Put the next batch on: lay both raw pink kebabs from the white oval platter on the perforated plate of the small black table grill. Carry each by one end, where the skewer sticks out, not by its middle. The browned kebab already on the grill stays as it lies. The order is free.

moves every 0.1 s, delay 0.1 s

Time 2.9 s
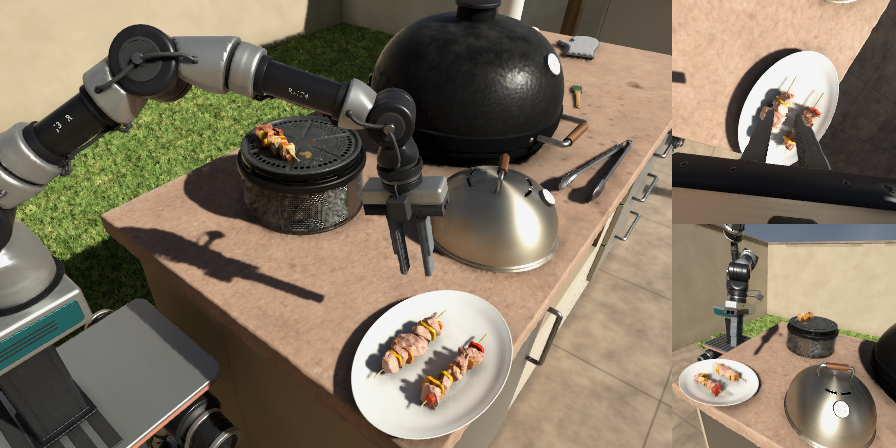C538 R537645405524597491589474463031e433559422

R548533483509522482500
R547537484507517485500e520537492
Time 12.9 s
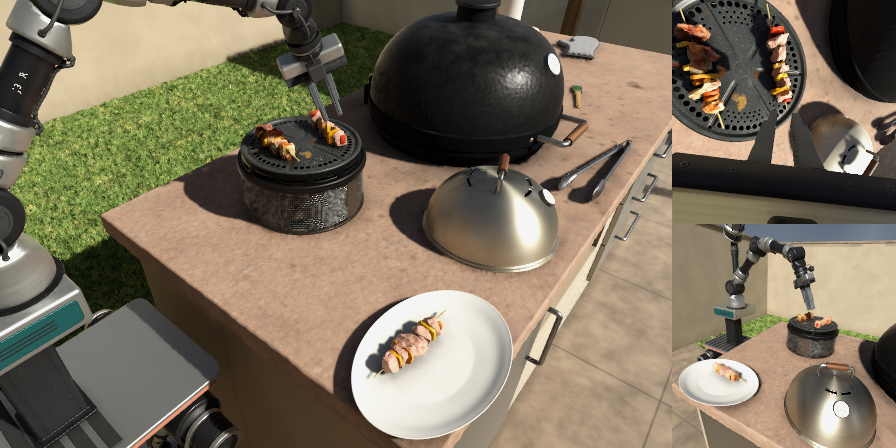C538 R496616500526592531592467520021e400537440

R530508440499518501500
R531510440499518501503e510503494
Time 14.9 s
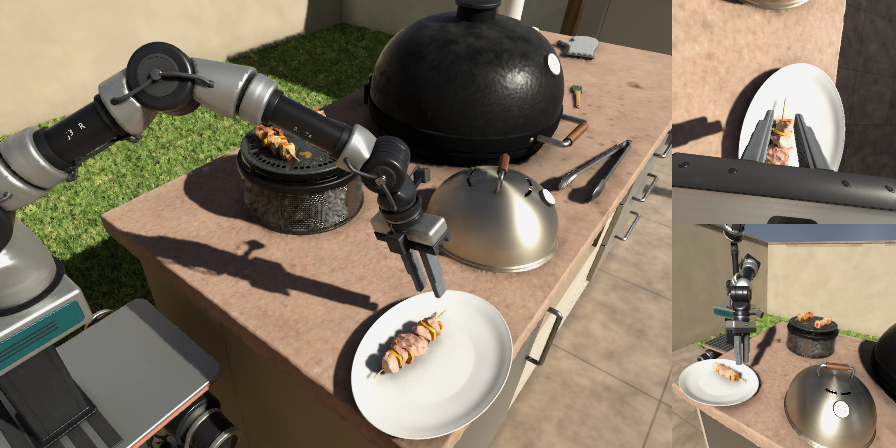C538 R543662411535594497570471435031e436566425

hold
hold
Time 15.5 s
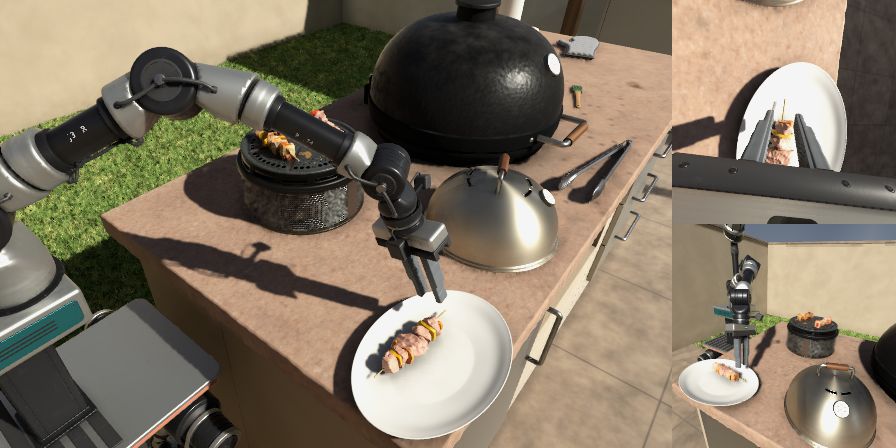C538 R544664411536593497570471435031e437567424

R511528498
R509524499
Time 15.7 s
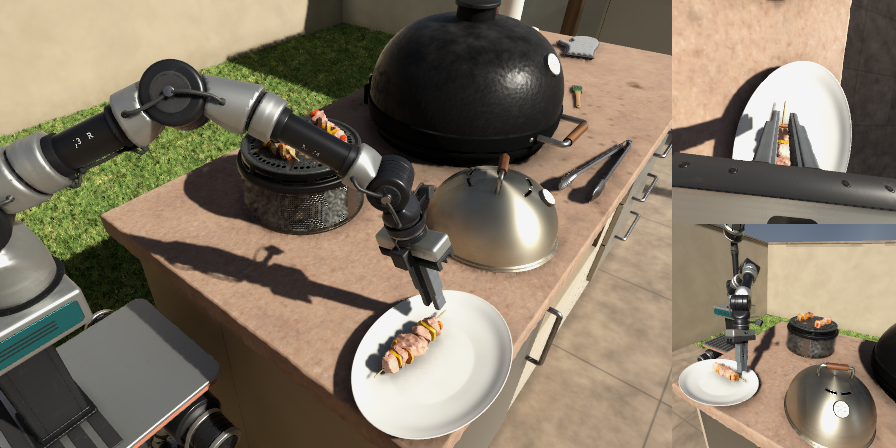C538 R546670410535593497570471435014e439571424

R508520499
R506514499
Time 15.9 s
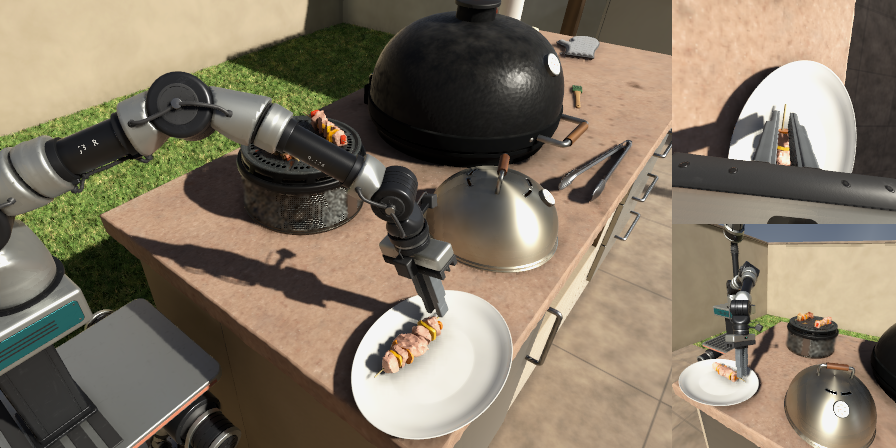C538 R548674410535593497570471435014e441576423

R504510500500500500497
R502507499
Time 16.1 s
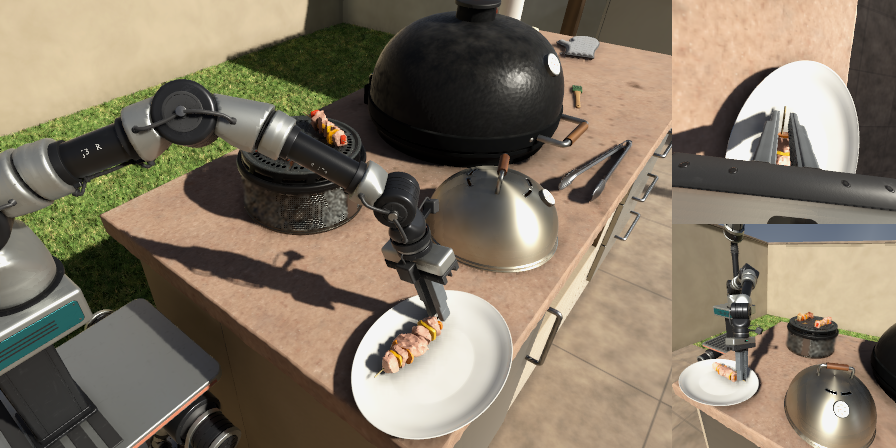C538 R549677410536593497570471435014e442578422

R502505500
hold
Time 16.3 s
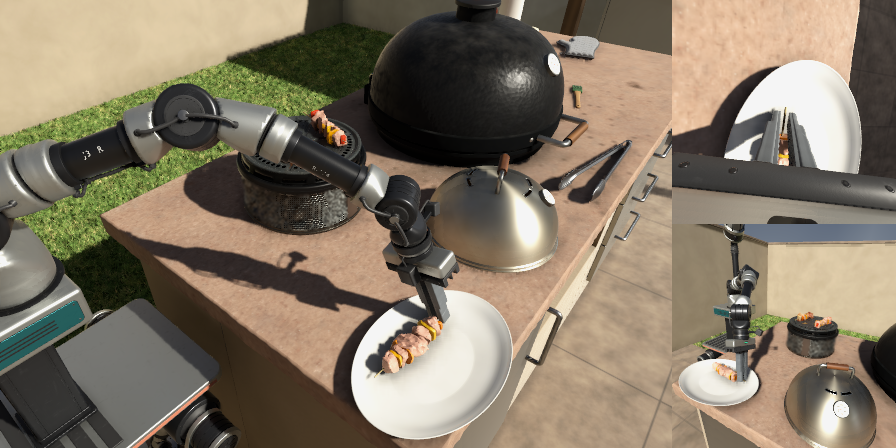C538 R549678410535593497570471435011e443580422

hold
hold
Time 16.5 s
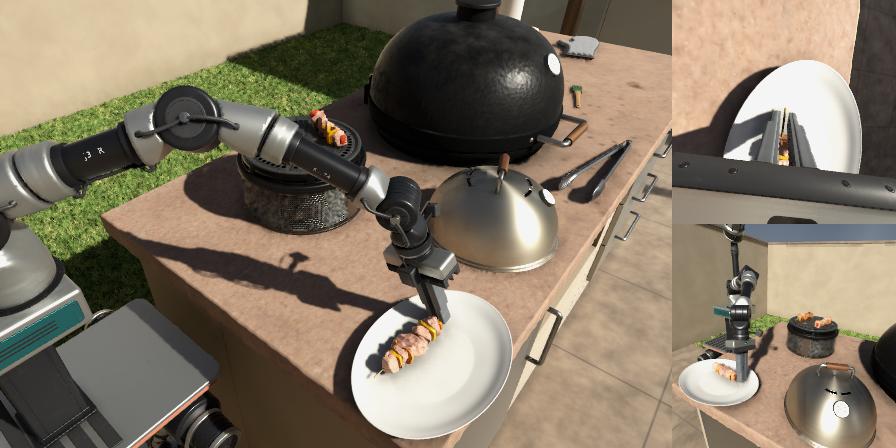C538 R550679410535593497570471435011e443580422

R500500500500500500489
hold
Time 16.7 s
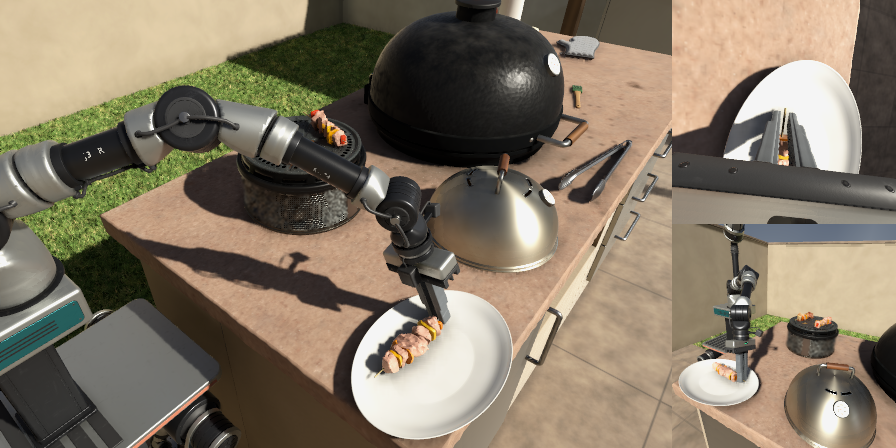C538 R550679410535593497570471435011e443580422

hold
hold
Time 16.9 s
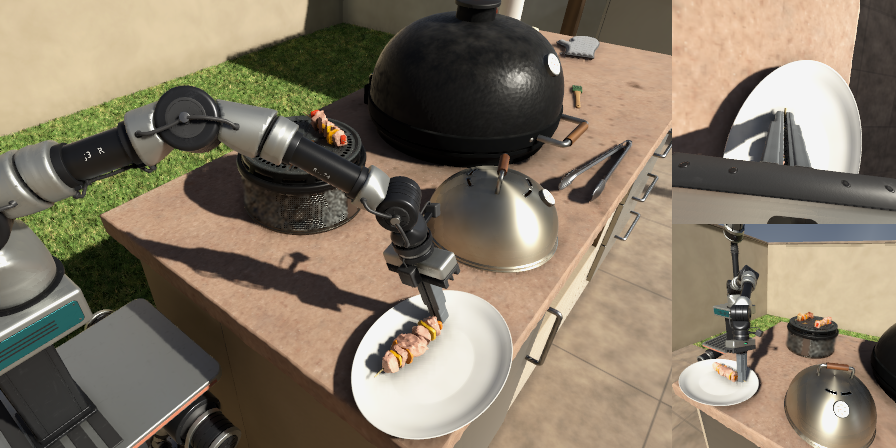C538 R550679410535593497570471435002e443580422

hold
hold
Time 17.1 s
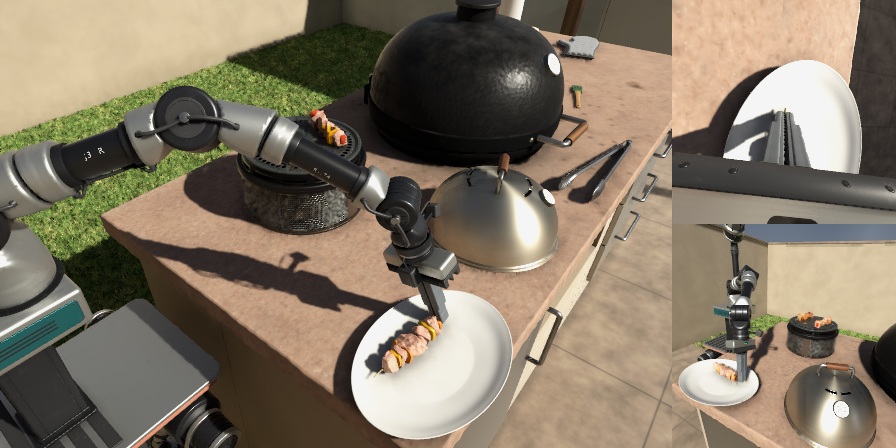C538 R550679410535593497570471435002e443580422

R500496500
R500490500e496495503
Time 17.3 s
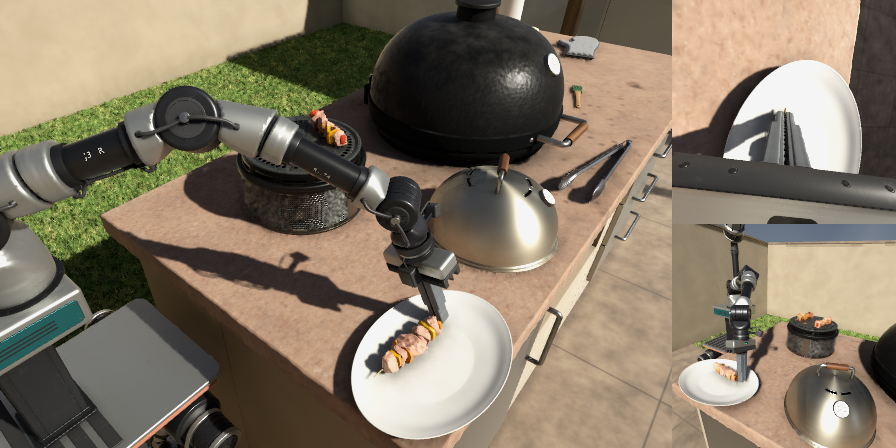C538 R550679410535593497570471435002e443580422

R500480500e496491503
R499472500e495487503
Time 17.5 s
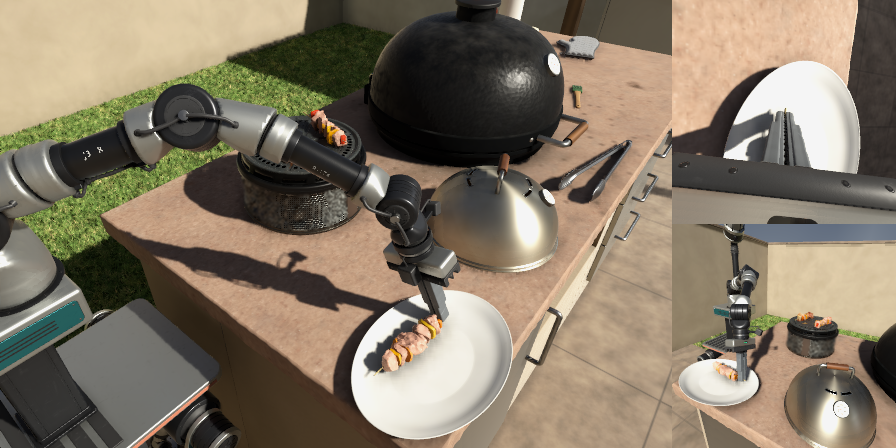C538 R550677410536593497570471434002e443580422

R500468500e494485501
R499470500e494486501
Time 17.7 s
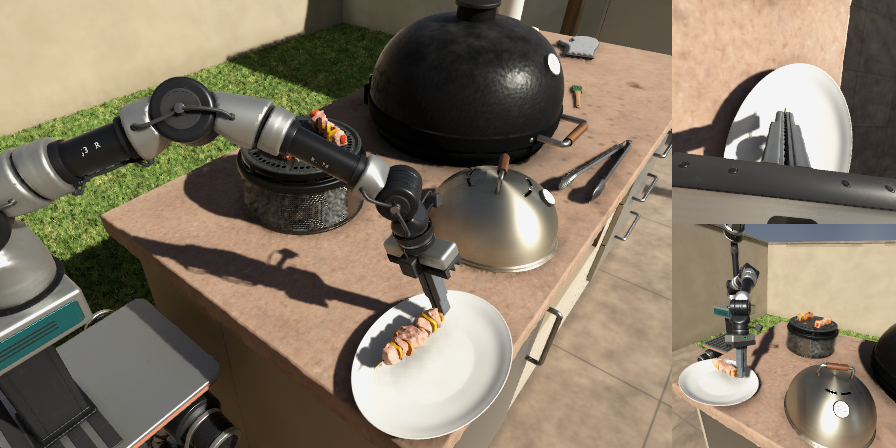C538 R550672410536593497570471434002e442577422

R500477500
R500485500
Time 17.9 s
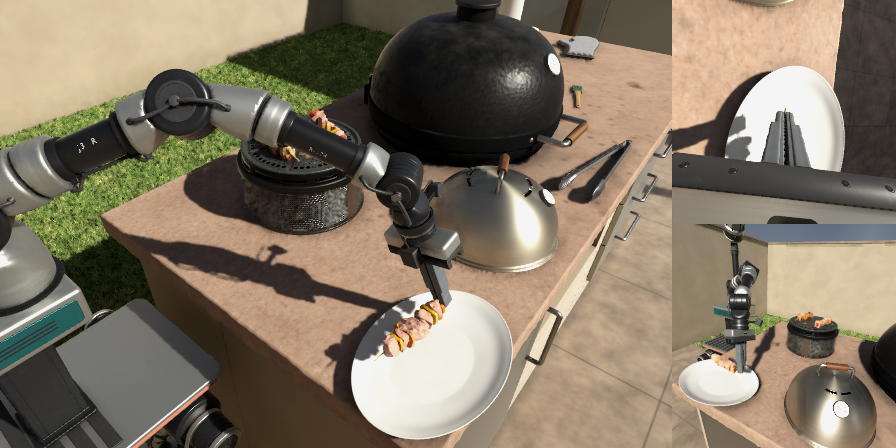C538 R550666410536593497570471434002e441575422

hold
hold
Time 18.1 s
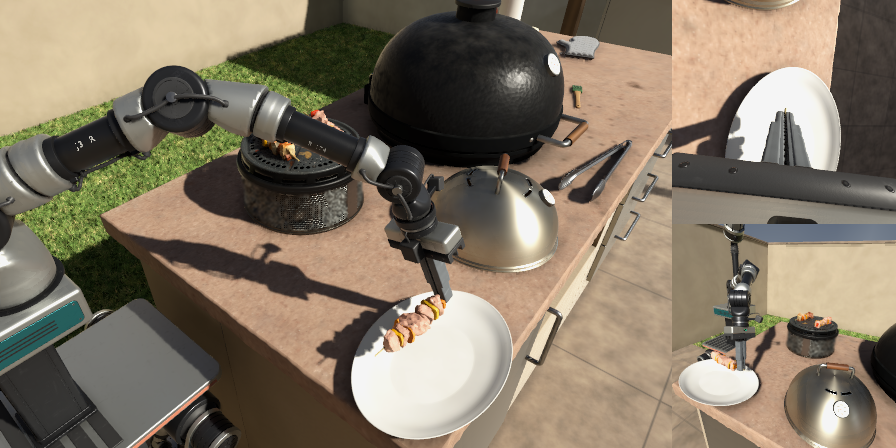C538 R550664410536593497570471434002e440574422

hold
hold
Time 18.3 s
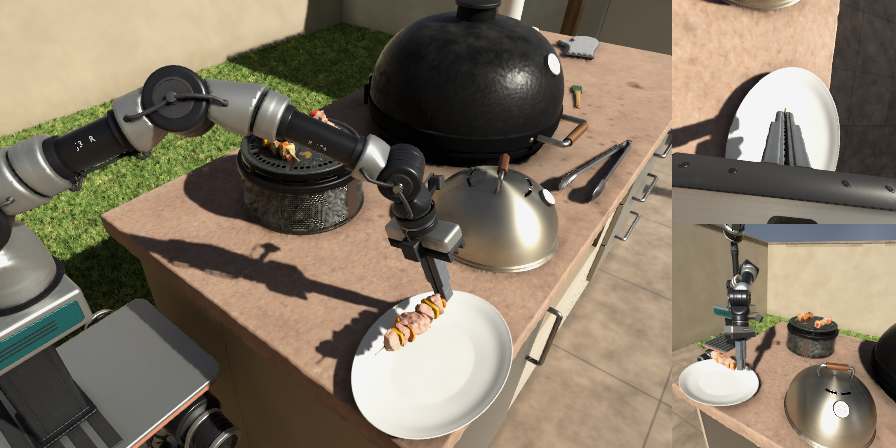C538 R550664410536593497570471434002e440573422

R496491505
R492481512500499500500
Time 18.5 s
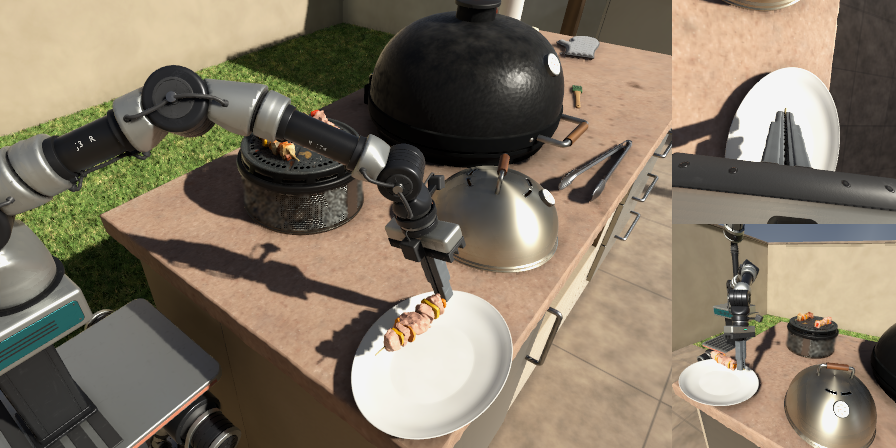C538 R550664410536593497570471434002e440573422

R485468523499497500500
R480461531499494500500
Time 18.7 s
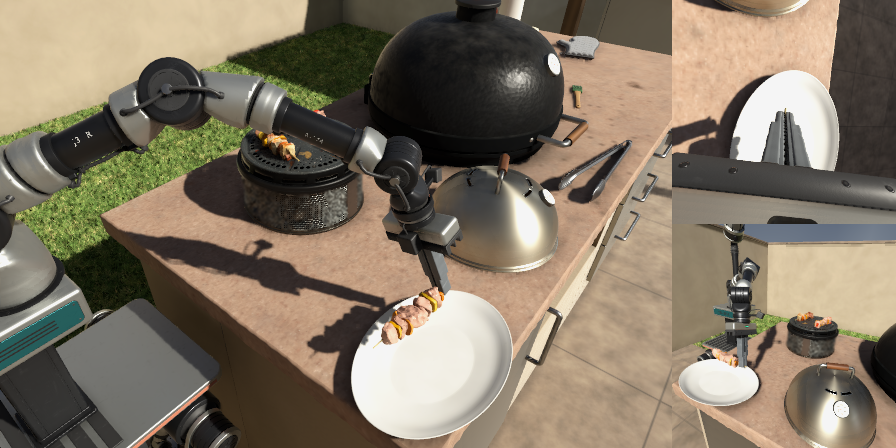C538 R548660412536593497570471435002e439571423

R476457539499490501500
R473457543500487501500
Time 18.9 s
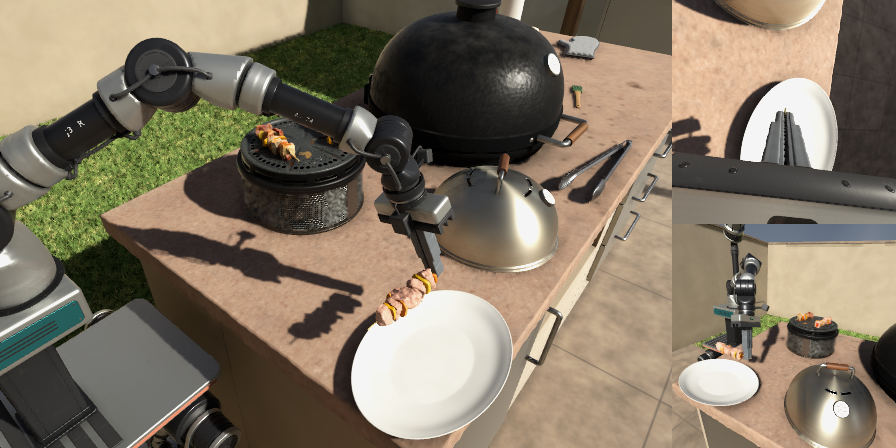C538 R544652418537593498573470438002e435565426

R471459546500484501500
R470462549500483501500e469468512
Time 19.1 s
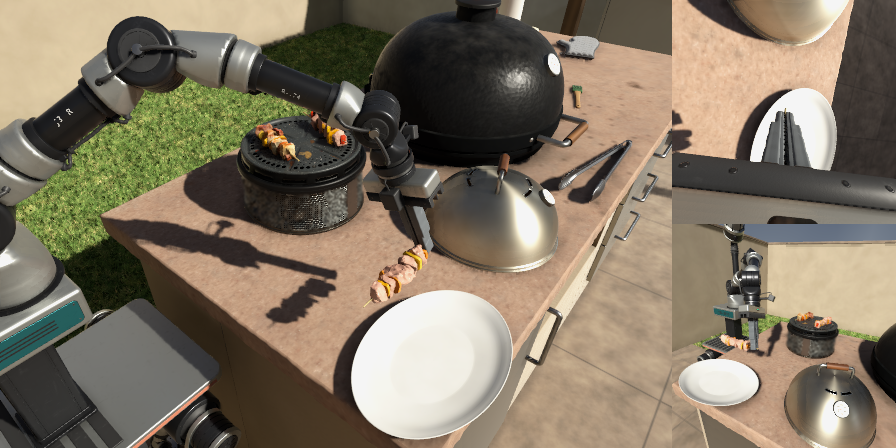C538 R539645426536593502578471444002e430558429

R469466551500482501500e470473512
R468470552499482501500
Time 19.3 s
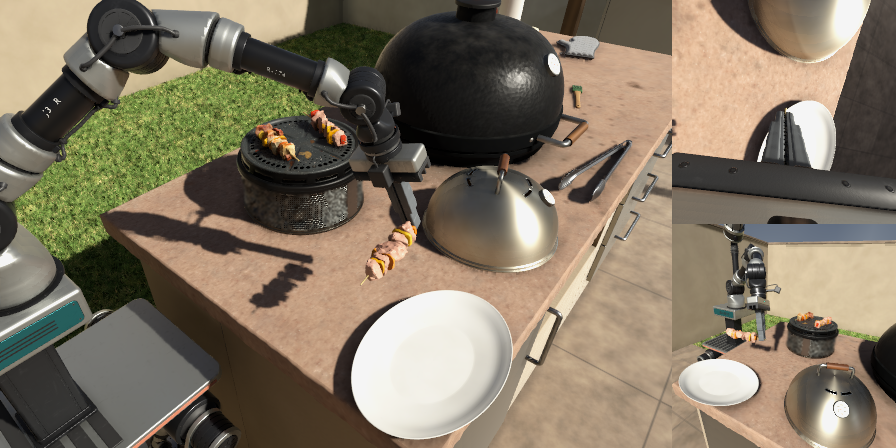C538 R533638435536593506583471453002e424552430

R467473553499482501500
R466474554500482500500
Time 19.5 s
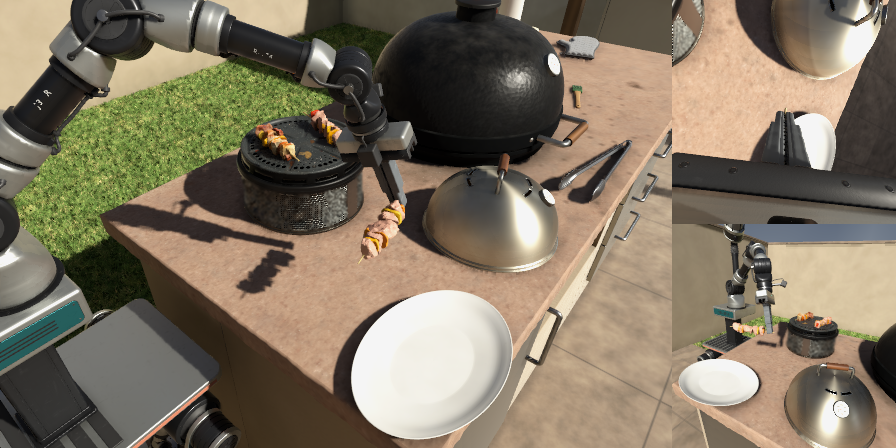C538 R527633444535593509588471463002e418547432

R465477555500482500500
R464480555500482500500
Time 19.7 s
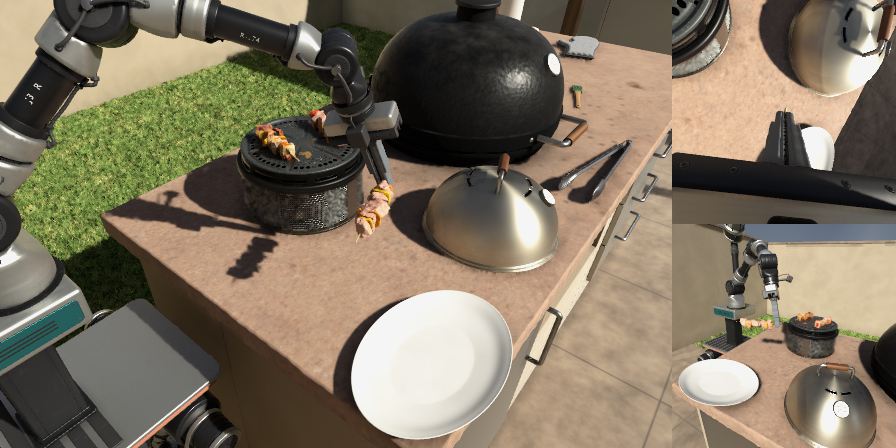C538 R521628454534593513592470474002e413543433

R465483556500482501500
R465485557500482501500
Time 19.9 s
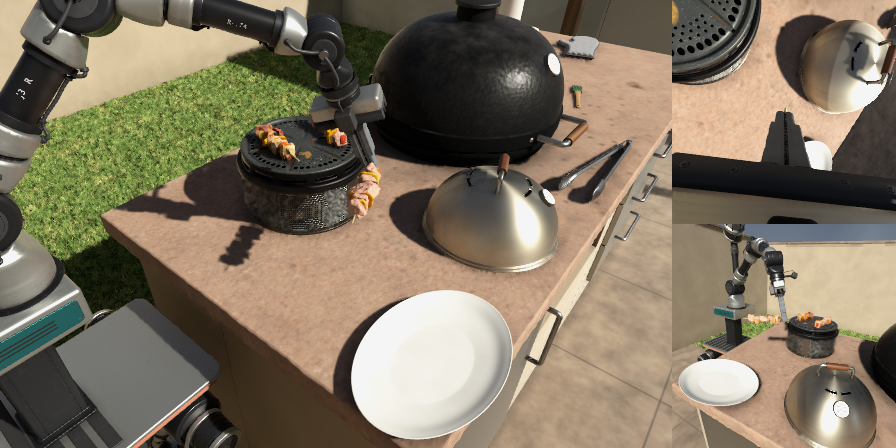C538 R514625464532593517594470484002e408539434

R464487557500482501500e481492509
R463489558500482500500e481494510
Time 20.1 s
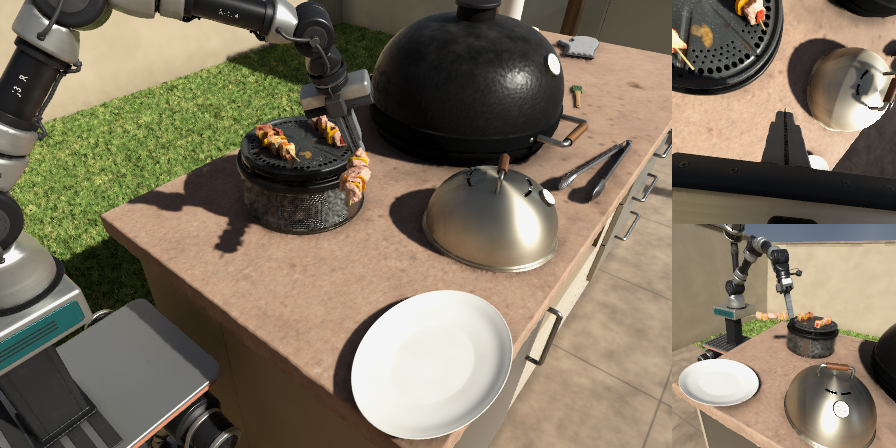C538 R508622474529593521596471495002e405537435

R463491557500482500500e483496510
R463493557500482500500
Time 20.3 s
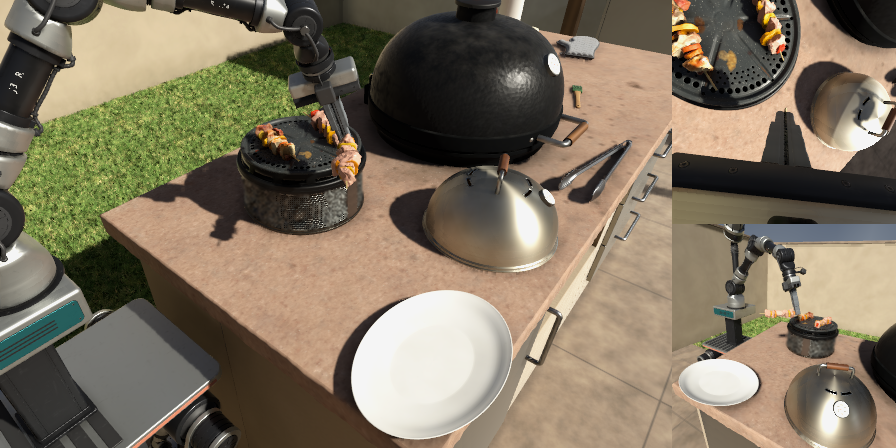C538 R501620484527593524595471506002e401536436

R463494558500482500500
R462496558500482500500
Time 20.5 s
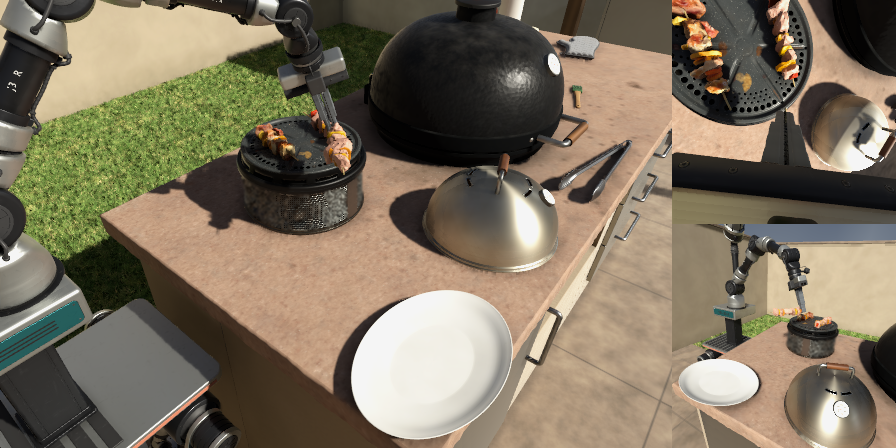C538 R494619494524593527594471516002e399536438

R462499558500482500500
R463501557500482500500
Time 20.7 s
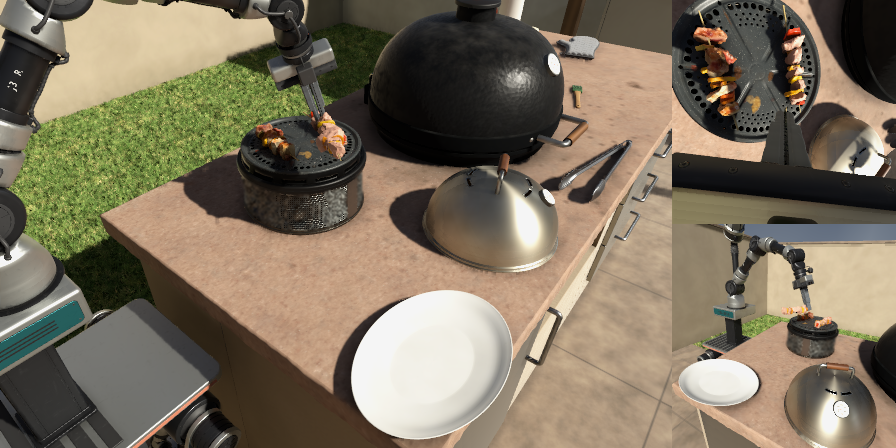C538 R487618505521593529592471527002e397536440

R463502557500482500500
R463505557500483500500
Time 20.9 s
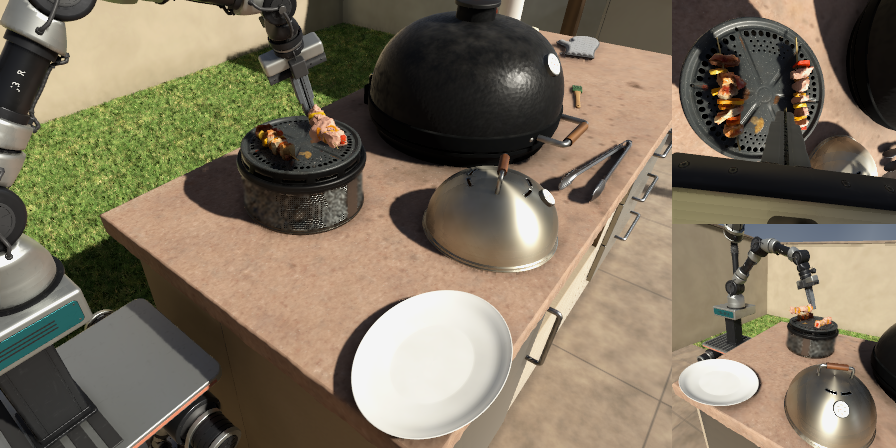C538 R480619515518593532588471537002e396537442

R463507557500485500500e494514523
R464510556500488500500
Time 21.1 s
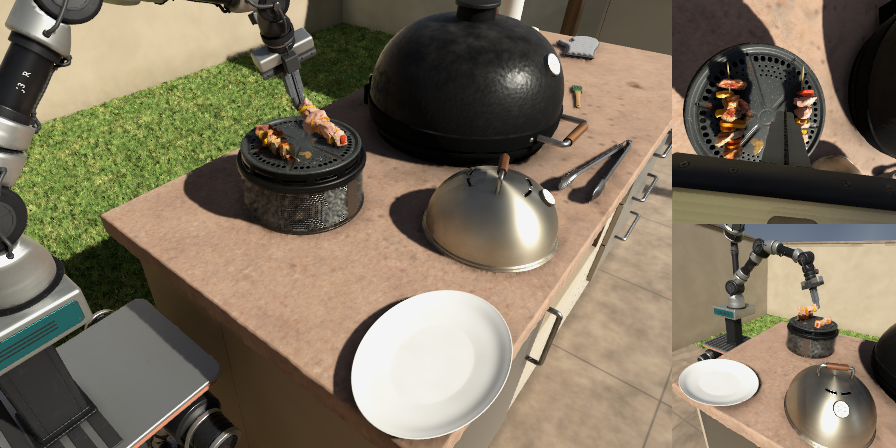C538 R473620525514593533584471546002e395539445

R466514552500492500500
R471519545500495500500
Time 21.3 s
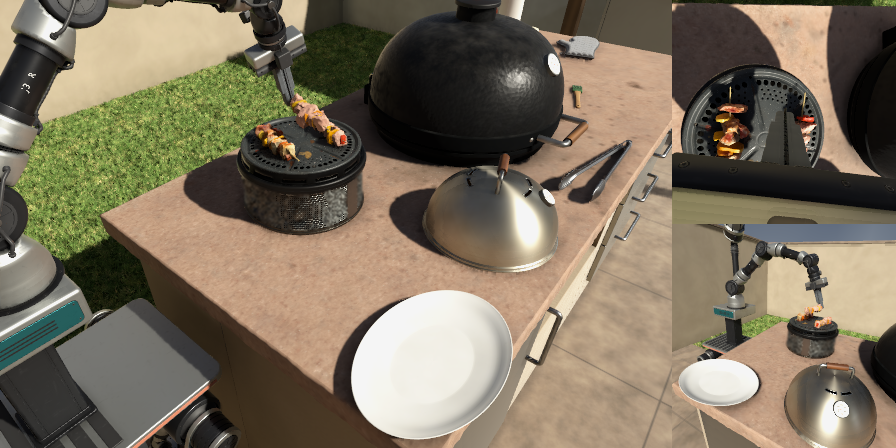C538 R466622535511593534580471552002e394542450

R479524532
R488527520
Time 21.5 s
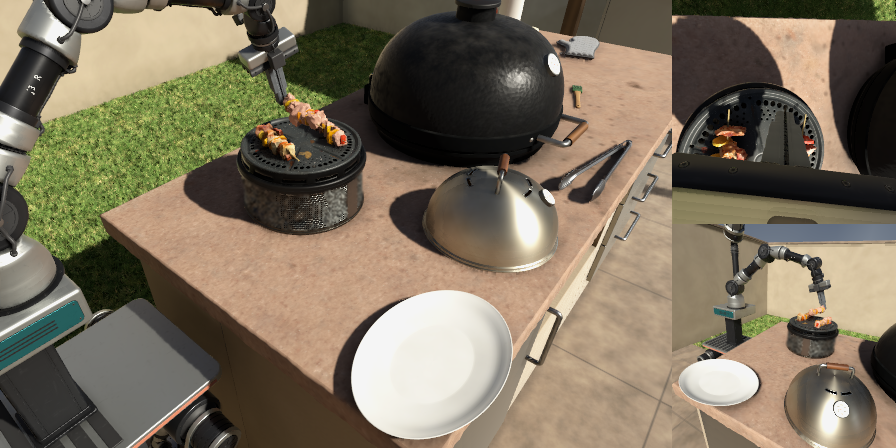C538 R460625543510593534579471554002e393545454

R494526508
R498523503
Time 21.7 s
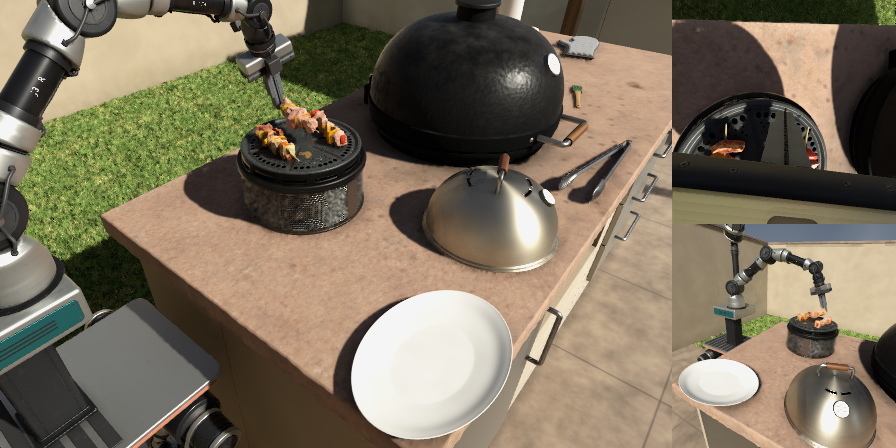C538 R458630546510593534579471555002e393547457

R499517500
R500512499
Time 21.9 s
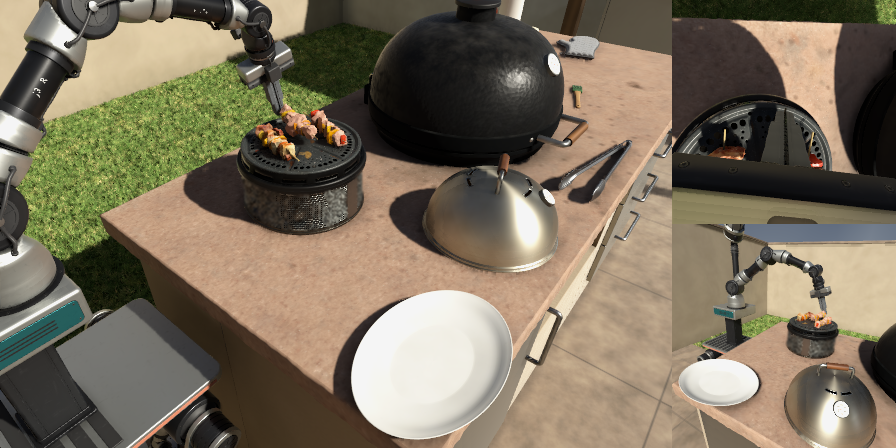C538 R458634546510593535579471555002e393548458

R501508499
R501506500500500499511
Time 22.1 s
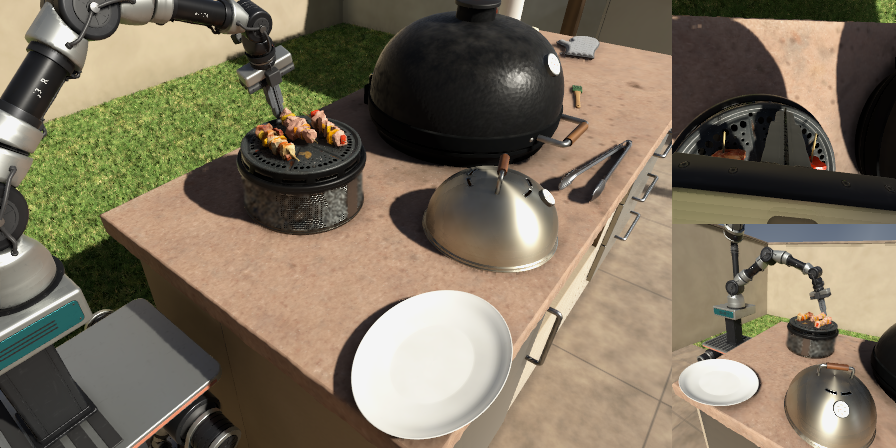C538 R458637546510593535579471555002e393549458

hold
hold
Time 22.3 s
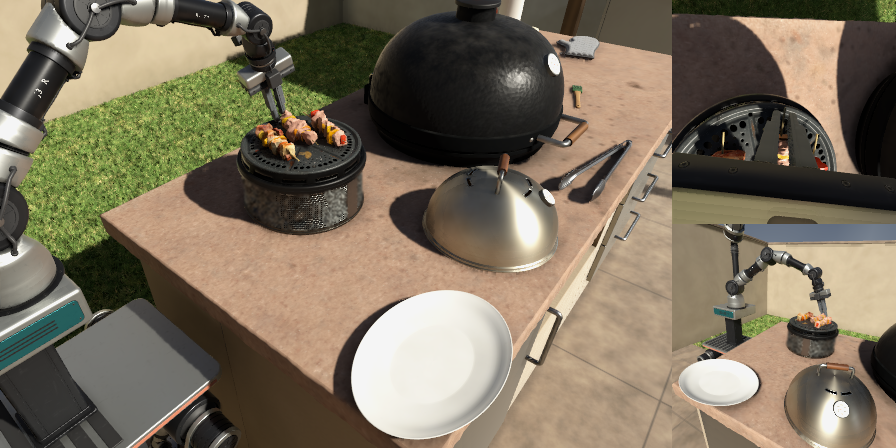C538 R458637546510593535579471555012e393549458

hold
hold
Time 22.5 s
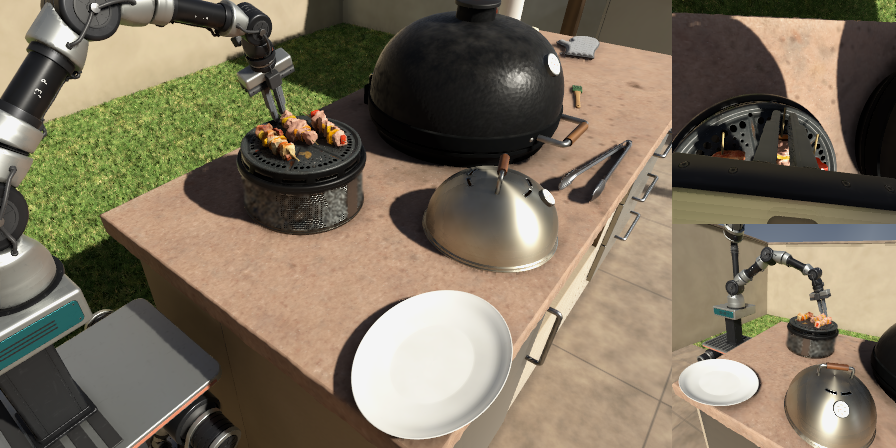C538 R458638546511593535578470555013e393549458

hold
R499492497
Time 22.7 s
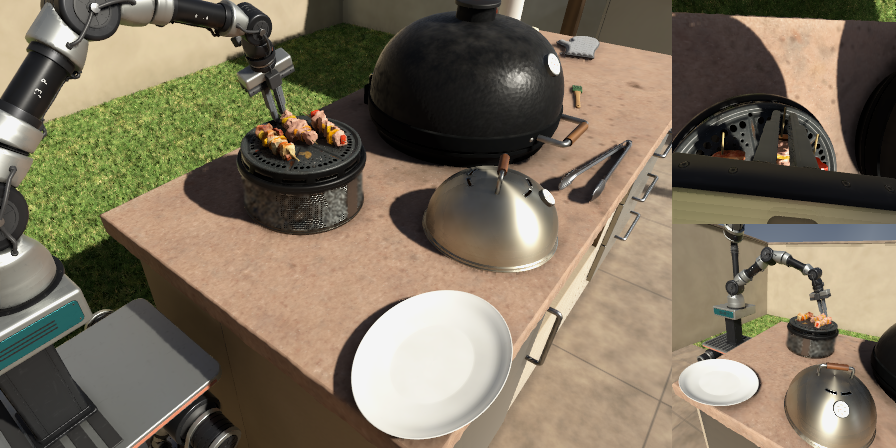C538 R458638546511593535578470555013e393549458

R497483493
R496472489
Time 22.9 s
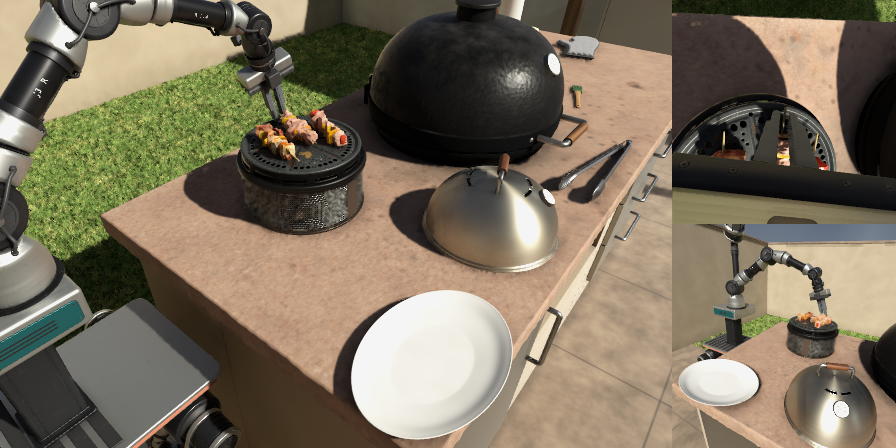C538 R458637546511593535578470555013e393549458

R494465485500500500510
R491458480499500498500
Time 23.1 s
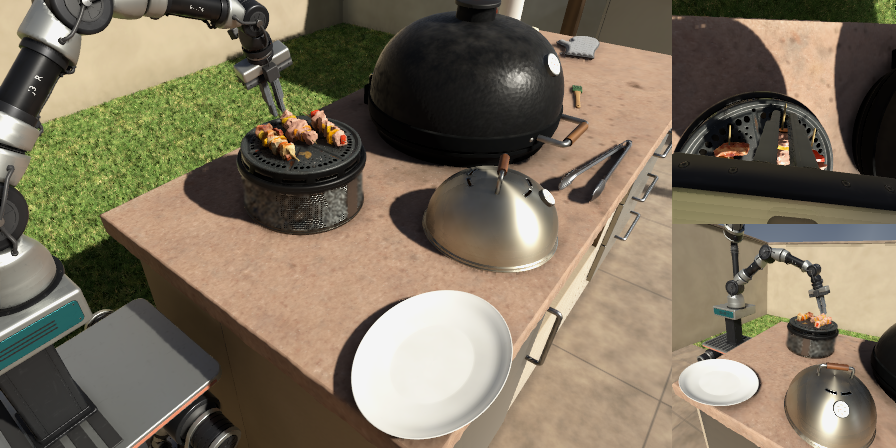C538 R457631543511593535578470554014e392546456

R488454474498499496540
R483454469497499495540e471468474
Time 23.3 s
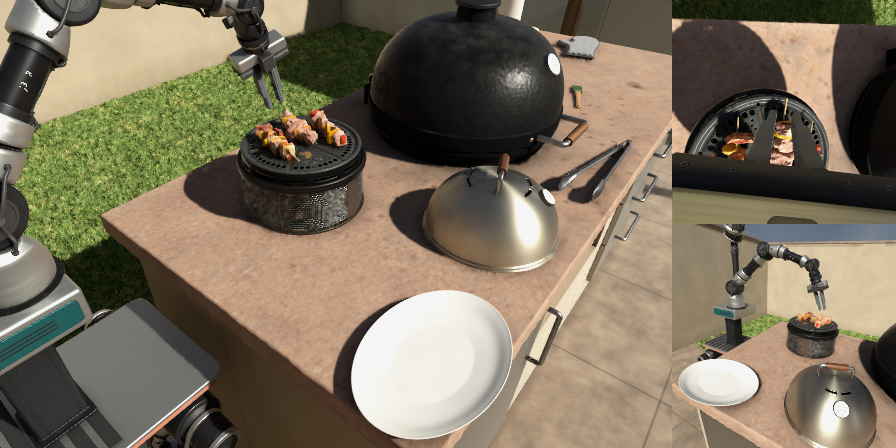C538 R456623540513593535578469555033e390542452

R481458465497499495540e469469470
R477462464497498494540
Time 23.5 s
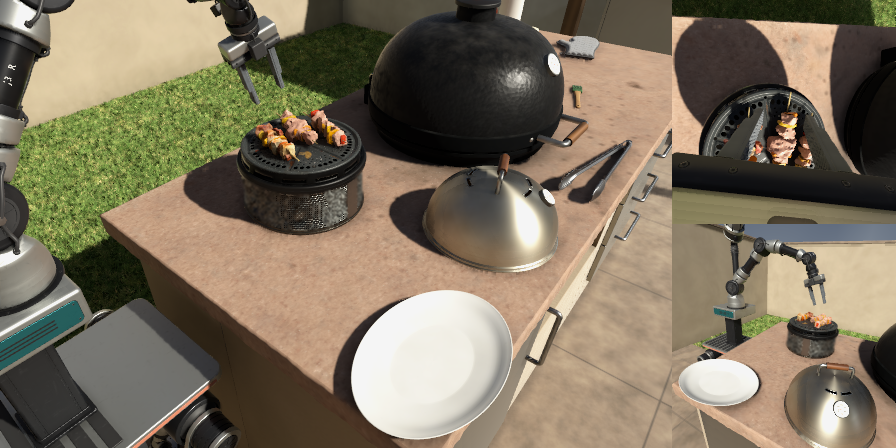C538 R454617535515593534577468555063e385535447

R477467464497498495540
R480474469497499496525
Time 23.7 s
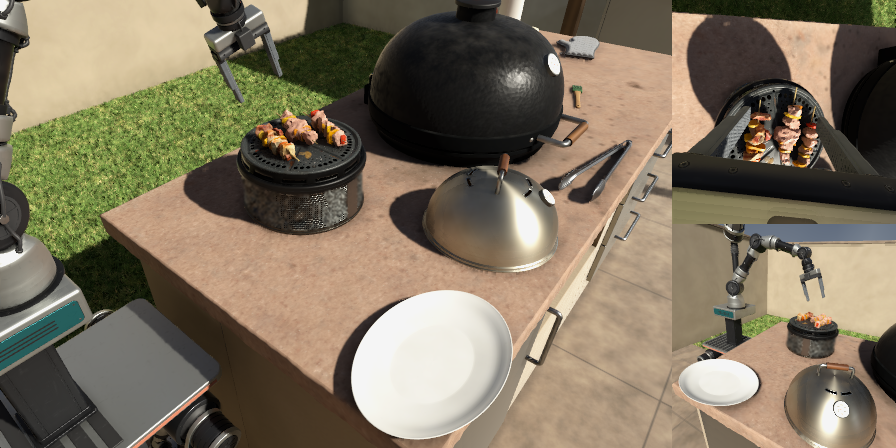C538 R449608527519593533574465557113e379530441

R485482476
R491490486
